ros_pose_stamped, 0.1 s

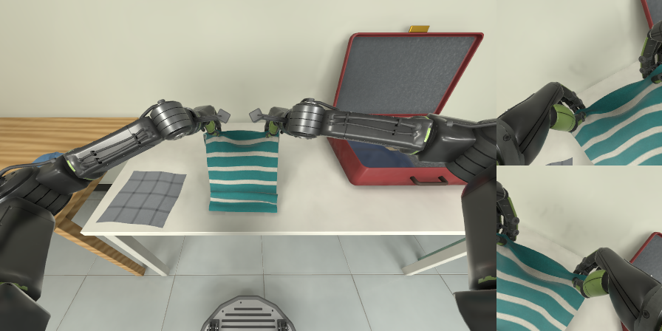R 585 -67 278, 31 20 -93, 95 -1 31, 1, tips 18 43 122, 21 59 126, 4 58 126, -13 52 122, -28 53 109. L 585 105 283, 33 -19 -92, -94 1 -34, 1, tips 17 -43 122, 22 -60 126, 4 -60 126, -12 -53 122, -28 -55 109. Base. Head 0 46. Camera 104 0 624, 69 0 -72, 0 -100 0
right_pose: {position: {x: 0.5849, y: -0.0674, z: 0.2777}, orientation: {x: 0.686, y: 0.703, z: 0.182, w: 0.040}}
right_gripper: {position: 0.0008}
right_thumb: {thumb_x: 0.0176, thumb_y: 0.0429, thumb_z: 0.1224}
right_index: {index_x: 0.0214, index_y: 0.0594, index_z: 0.1260}
right_middle: {middle_x: 0.0038, middle_y: 0.0581, middle_z: 0.1262}
right_ring: {ring_x: -0.0127, ring_y: 0.0516, ring_z: 0.1219}
right_little: {little_x: -0.0278, little_y: 0.0532, little_z: 0.1093}
left_pose: {position: {x: 0.5853, y: 0.1050, z: 0.2831}, orientation: {x: -0.679, y: 0.708, z: -0.186, w: 0.054}}
left_gripper: {position: 0.0014}
left_thumb: {thumb_x: 0.0169, thumb_y: -0.0435, thumb_z: 0.1224}
left_index: {index_x: 0.0215, index_y: -0.0596, index_z: 0.1257}
left_middle: {middle_x: 0.0037, middle_y: -0.0602, middle_z: 0.1257}
left_ring: {ring_x: -0.0123, ring_y: -0.0532, ring_z: 0.1216}
left_little: {little_x: -0.0280, little_y: -0.0551, little_z: 0.1094}
base: {forward: 0.0000, left: 0.0000, turn_left: 0.000}
head: {pan: 0.001, tilt: 0.801}

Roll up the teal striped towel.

right_pose: {position: {x: 0.5921, y: -0.0670, z: 0.3092}, orientation: {x: 0.680, y: 0.702, z: 0.204, w: 0.063}}
right_gripper: {position: 0.0000}
right_thumb: {thumb_x: 0.0166, thumb_y: 0.0535, thumb_z: 0.1184}
right_index: {index_x: 0.0200, index_y: 0.0482, index_z: 0.1219}
right_middle: {middle_x: 0.0045, middle_y: 0.0528, middle_z: 0.1233}
right_ring: {ring_x: -0.0127, ring_y: 0.0521, ring_z: 0.1218}
right_little: {little_x: -0.0277, little_y: 0.0536, little_z: 0.1094}
left_pose: {position: {x: 0.5916, y: 0.1040, z: 0.3158}, orientation: {x: -0.671, y: 0.707, z: -0.208, w: 0.076}}
left_gripper: {position: 0.0000}
left_thumb: {thumb_x: 0.0170, thumb_y: -0.0535, thumb_z: 0.1186}
left_index: {index_x: 0.0207, index_y: -0.0495, index_z: 0.1217}
left_middle: {middle_x: 0.0044, middle_y: -0.0533, middle_z: 0.1226}
left_ring: {ring_x: -0.0123, ring_y: -0.0540, ring_z: 0.1216}
left_little: {little_x: -0.0279, little_y: -0.0551, little_z: 0.1094}
head: {pan: 0.001, tilt: 0.799}
